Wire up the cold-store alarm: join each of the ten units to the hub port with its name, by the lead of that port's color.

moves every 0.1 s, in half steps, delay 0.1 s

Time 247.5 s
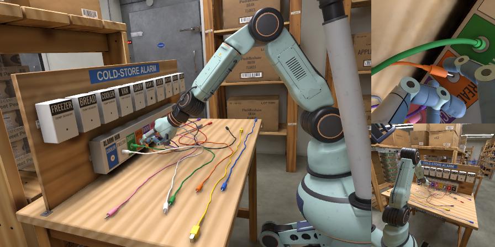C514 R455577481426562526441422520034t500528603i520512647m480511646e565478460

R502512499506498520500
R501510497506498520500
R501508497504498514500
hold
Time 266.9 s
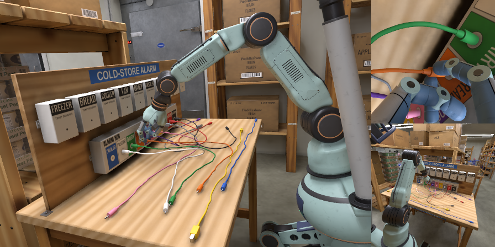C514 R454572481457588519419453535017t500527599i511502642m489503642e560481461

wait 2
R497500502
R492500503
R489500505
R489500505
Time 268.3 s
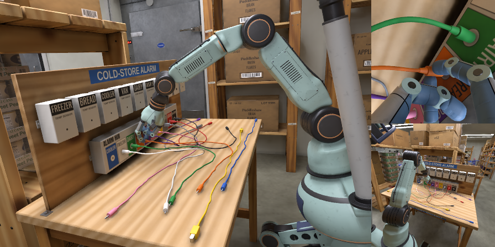C514 R452572481457588519419453535017t500528599i511501642m489502642e559482461

Ri506504499m494504499
Rt500500501
hold
Rt500501502i508505501m492505501
Ri506506504m493506504
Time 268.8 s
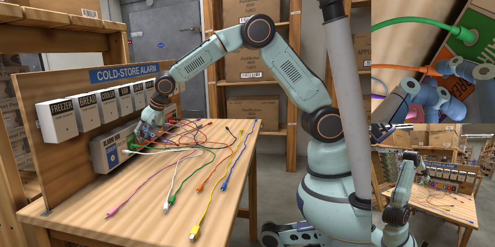C514 R452571481457588519419453535024t500528600i516504641m485505641e559482461

Ri503506504m497505504
Rt500499498i500503503m501503503
Ri499502503m501501503
Ri499501502
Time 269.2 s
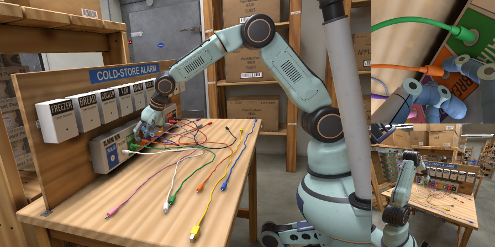C514 R452571481457588519419453535034t500528601i521510645m480511645e559482461

hold
hold
R511504495502498506500t500500499
R521508492506494513500
R525510491505492516500t500501500
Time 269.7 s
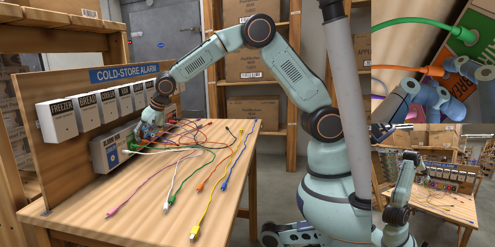C514 R453572481455587520420451535033t500527599i520511647m480511647e560481461

R524510492505492516500t500500501
R516506495504494510500t500500502
Rt500500502
Rt500501503
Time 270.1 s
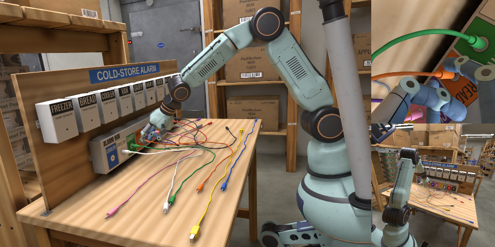C514 R457573480445581520424442528033t500528599i520511647m480511647e566478460

hold
Ri497499500m503499500
Ri494497498m506497498
hold
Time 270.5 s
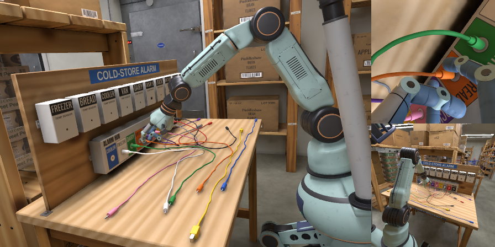C514 R457573480445581520424442528033t500529602i519511647m480511647e566478460

Rt500500499i494496497m506497497
Ri495496497m506497497
Rt500499500i495497497m506497497
Rt500500501i495497497m505497497
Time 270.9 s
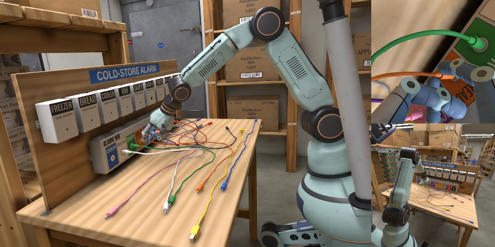C514 R457573480445581520424442528023t500529602i513507644m487507644e566478460

Rt500500501i495497497m505497497
Ri495497497m505497497
Rt500499500i495497497m505497497
Ri494498497
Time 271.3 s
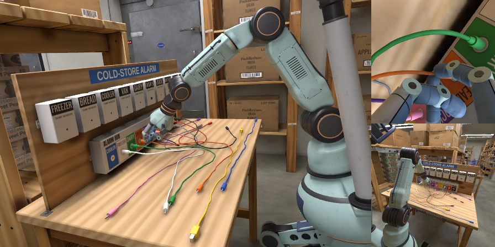C514 R457573480445581520424442528016t500528603i509504641m491505642e566478460

Rm505498497
hold
R498500501t500500498i495499497
R490498504
R481494507t500500498
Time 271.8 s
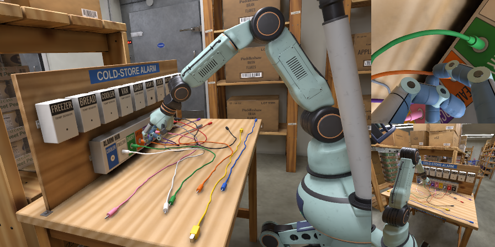C514 R457573480445581520424442528015t500528602i508503641m491504641e566478460

R473494510m505501498
R467494511t500500501i495502499m505503499
R462494515t500500501i497505501m503507501
R462496515
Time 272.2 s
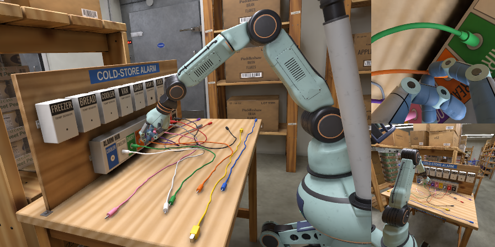C514 R453572481446582520423442528016t500528601i509496638m491496639e563480461

R469500510
R476504508
R492506503t500499499
R506506498
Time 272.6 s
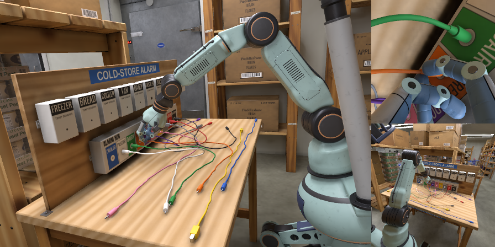C514 R451571482446582520423443528022t500528601i509489635m490489636e561481461

R514506496t500500498i498507503m502508503
R517506494i498503501m502504501
R512504497i496499498m503500498
R506502498t500500501i497497497m503497497
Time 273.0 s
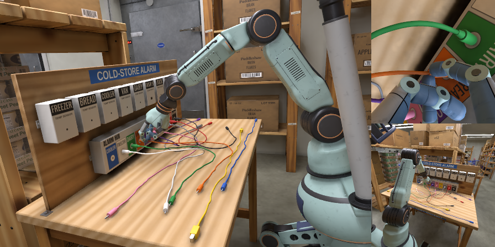C514 R454572481445581520424442528014t500527599i508499640m490499640e564479461

hold
hold
Rt500499499i504503501m496503501
Ri503502500m497502500
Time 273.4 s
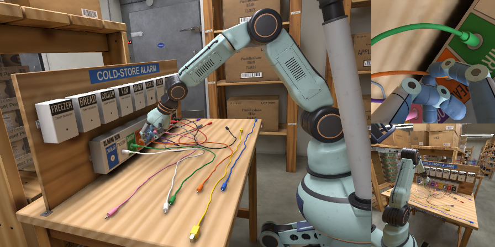C514 R455572481445581520424442528014t500527600i508498639m491498639e564479461

Rt500500498i503503500m497502500
Ri503504500m496504500
Ri506507504m494507504
Ri506508504m495508504
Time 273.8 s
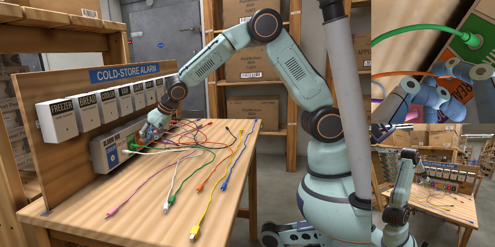C514 R455573481445581520424442528019t500527598i512501639m487502639e564479461

Rt500500501m497506503
Rt500500502i503505503m498504503
hold
Rt500500498m499502502
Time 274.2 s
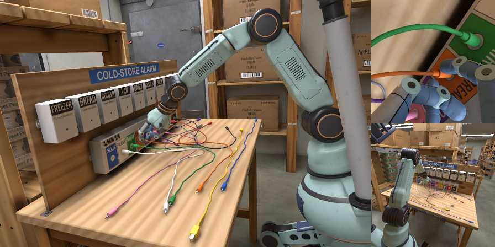C514 R455573481445581520424442528028t500527600i517509644m483509644e564479461

Rt500499499i502501502m499502502
Rt500499499i502501502m498502502
R502496499t500501504
R510480496
R519464493500498500500
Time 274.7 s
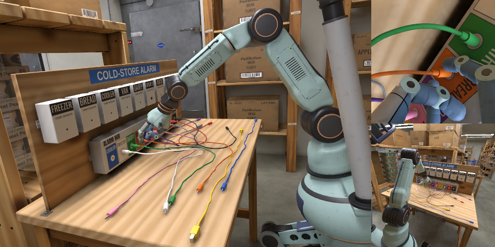C514 R455572480445581520424442528033t500527600i520511646m480512647e565479461

R537460484500492500500
R554464473500486500500
R560474464498478501500
R559484455498470501500
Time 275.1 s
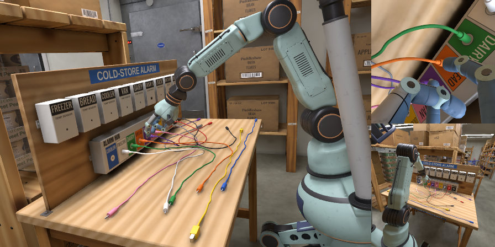C514 R464564476444581516422441522033t500528602i520511646m480512647e574474459

R556490446500466500500
R552490436500466500500
R550492429500466500500
R547494421497464499500
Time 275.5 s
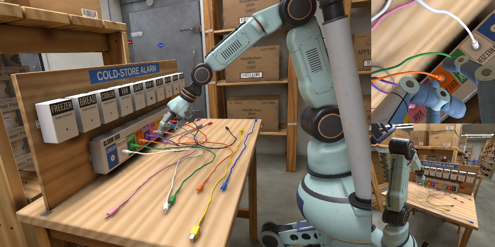C514 R476561463441580502420441502033t500528602i520511646m480512647e588469458

R544498413497462499500
R538500410499464498500
R533500406500466500500
R532502404498466501500
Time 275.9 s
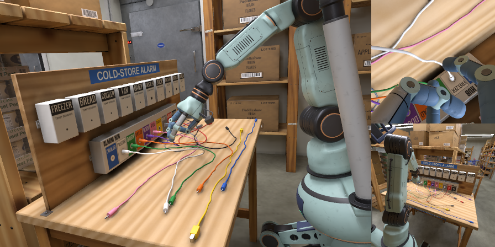C514 R485561444442580486422441481033t500528602i520511646m480512647e596467458

R528502402497464499500
R525504401497464499500
R521506399498464501500
R521508399498464501500
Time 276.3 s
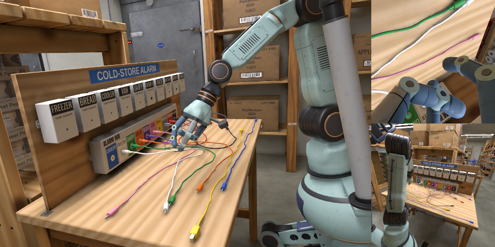C514 R492561422447580471430440462033t500528602i520511646m480512647e597467459

R519510398497464499500
R514510402499466498500
R512510403500464500500
R511512405498462501500
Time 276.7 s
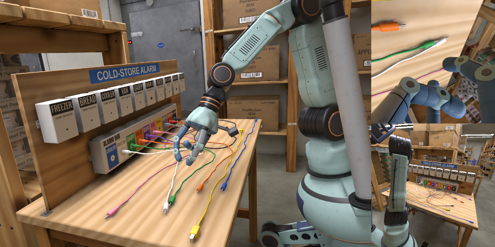C514 R496564401456580459442440445033t500528602i520511646m480512647e592468458

R509514409497464499500
R507514418497464499500
R506514423498464501500
R504514431498466501500
